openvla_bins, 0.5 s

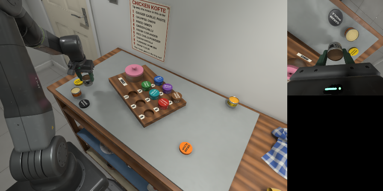R -305 -91 901, 0 56 83, -100 -5 4, 49. Base. Camera 701, 0 -70 -71

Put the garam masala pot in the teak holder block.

217 141 121 127 144 146 85 128 128 128
